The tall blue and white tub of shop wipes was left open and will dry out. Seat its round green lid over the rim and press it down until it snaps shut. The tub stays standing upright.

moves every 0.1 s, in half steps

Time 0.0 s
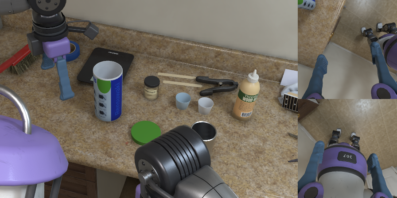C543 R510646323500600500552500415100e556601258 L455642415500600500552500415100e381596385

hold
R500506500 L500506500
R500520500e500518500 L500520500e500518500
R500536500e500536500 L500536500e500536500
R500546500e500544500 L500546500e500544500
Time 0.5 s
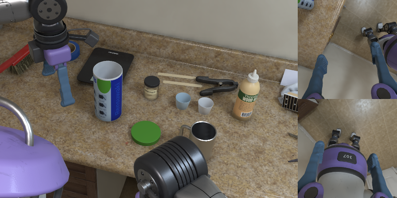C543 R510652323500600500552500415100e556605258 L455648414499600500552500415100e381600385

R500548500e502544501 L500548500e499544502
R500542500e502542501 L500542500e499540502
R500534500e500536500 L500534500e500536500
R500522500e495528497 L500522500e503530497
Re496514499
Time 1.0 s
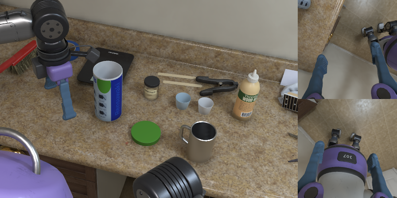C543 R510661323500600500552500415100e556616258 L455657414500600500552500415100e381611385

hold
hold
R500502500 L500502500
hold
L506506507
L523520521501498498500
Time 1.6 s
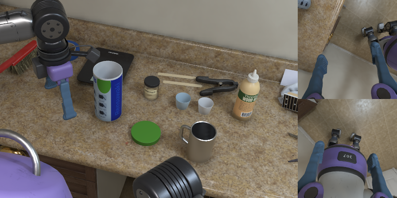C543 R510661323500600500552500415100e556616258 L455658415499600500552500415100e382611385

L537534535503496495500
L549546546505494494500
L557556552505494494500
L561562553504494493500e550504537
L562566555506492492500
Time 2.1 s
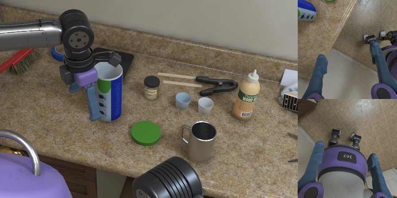C543 R510661323500600500552500415100e556616258 L469671427504600503556500417100e393612395

L560568557508492491500
L560570556506494492500
L559570554506494492500
L557572554508492491500
L557572554508492491500e562518528
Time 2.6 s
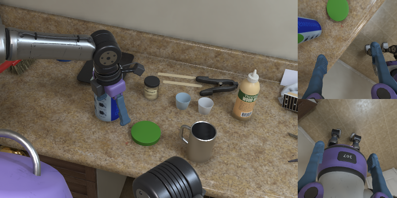C543 R510661323500600500552500415100e556616258 L485690442509599509562501421100e410616405

L557574552505494490500e564522527
L554576549505494490500
L551576546506492492500
L545574541506494492500
L537568533506494492500
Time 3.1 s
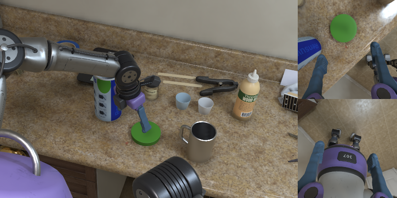C543 R510661323500600500552500415100e556616258 L500711455515598513567500426100e427625412

L524558524507496494500
L514540513505498494500
L507518504
hold
hold
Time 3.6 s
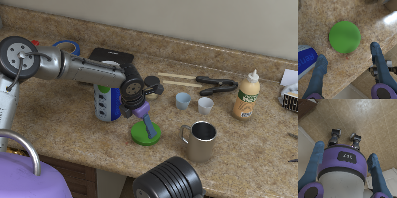C543 R510661323500600500552500415100e556616258 L503721458518597516568500427100e432629414

L505534511
L510566520
L506570515
L504554505
L503534503
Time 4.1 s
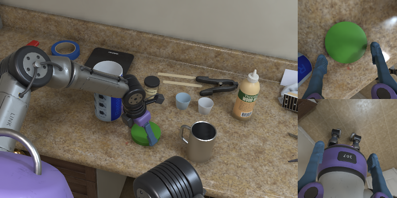C543 R510661323500600500552500415100e556616258 L505734461518597516568500427100e438637416

L506520505
L512510511
L517504516
L517500516
L514500513
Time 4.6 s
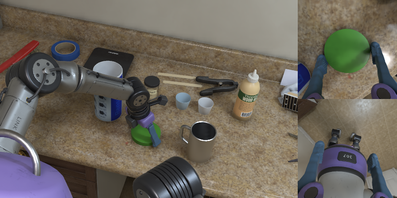C543 R510661323500600500552500415100e556616258 L508737464518597516568500427100e442641416

hold
L502500501
hold
L501500502500500500485
hold
hold
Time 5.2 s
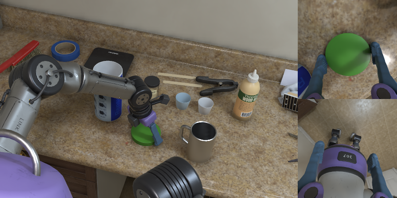C543 R510661323500600500552500415100e556616258 L509737465518597516568500427098e443642416

hold
hold
hold
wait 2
L498480501e496482495
L498456501
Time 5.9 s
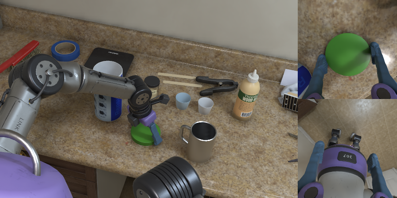C543 R510661323500600500552500415100e556616258 L509737465518597516568500427097e443641416

L502430499
L499416498
L500404500
L500398500
L502394499
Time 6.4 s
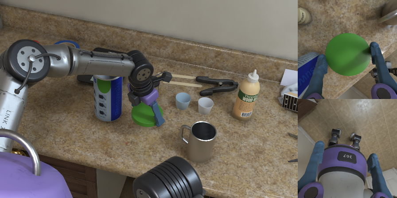C543 R510661323500600500552500415100e556616258 L509712465518597516568500427097e437630413

L498394501
L488398508e487462483
L474406518
L453422532
L432440547
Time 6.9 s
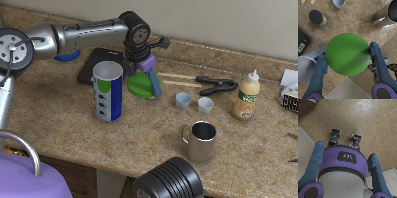C543 R510661323500600500552500415100e556616258 L503685469518597516568500427097e431622410

L420460554
L418476555
L422488554
L428498548
L445506539
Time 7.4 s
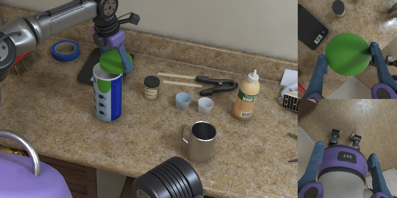C543 R510661323500600500552500415100e556616258 L483678482518597516568499427097e422626412

L458508529
L479506514
hold
L500500500
hold
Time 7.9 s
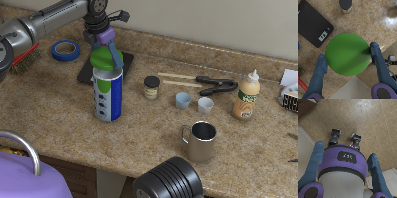C543 R510661323500600500552500415100e556616258 L476680488518597516568500427097e420628413

L501504502
L503522503
L506538505
L503538503
L501530502
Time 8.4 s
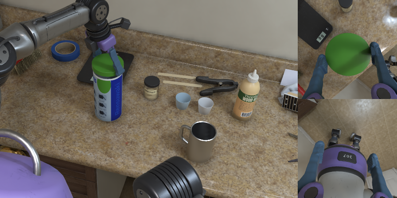C543 R510661323500600500552500415100e556616258 L477687488518597516568500427097e421630414

L500522500
L500518500
L500518500
L500520500
L500520500
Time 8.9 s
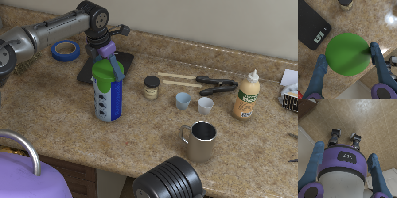C543 R510661323500600500552500415100e556616258 L477692488518597516568500427097e420632415

L500520500
L500520500
hold
L500510500
L500500500
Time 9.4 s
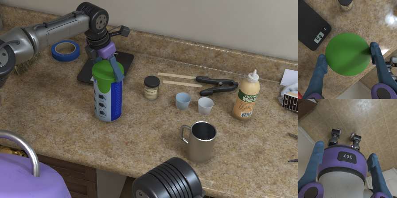C543 R510661323500600500552500415100e556616258 L477692488518597517568500427097e420632415

L500494500
L500488500
hold
hold
L500496500
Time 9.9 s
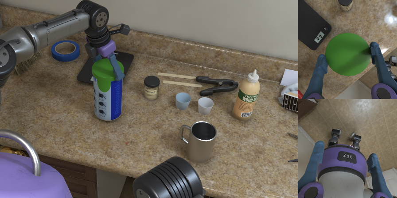C543 R510661323500600500552500415100e556616258 L477691488518597516568500427097e420632415

hold
hold
L500504500
L500510500500500500510
hold
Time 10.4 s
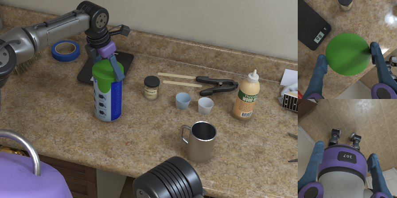C543 R510661323500600500552500415100e556616258 L477692488518597516568500427098e420632415

L500498500
L500484500
L499468498e505482494
L498448494
L496432487
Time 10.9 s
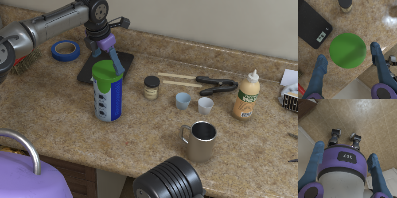C543 R510661323500600500552500415100e556616258 L477685488518597516568500427100e420629414

L492426471
L487428454
L482444447
L483462449
L489482470
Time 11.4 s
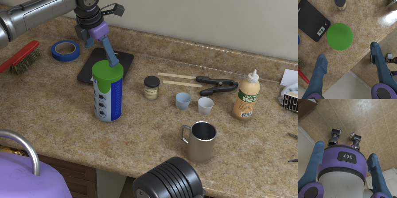C543 R510661323500600500552500415100e556616258 L473667476518597517568500427100e409622408

hold
hold
hold
hold
hold
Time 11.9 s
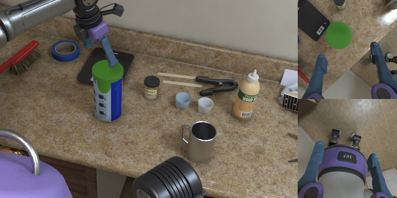C543 R510661323500600500552500415100e556616258 L472668475518597516568500427100e408622408

hold
hold
hold
hold
hold
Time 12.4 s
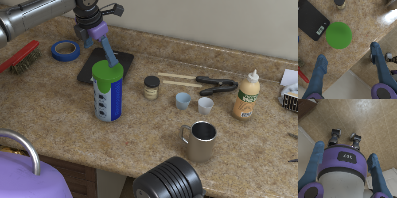C543 R510661323500600500552500415100e556616258 L472668475518597516568500427100e408622408

done
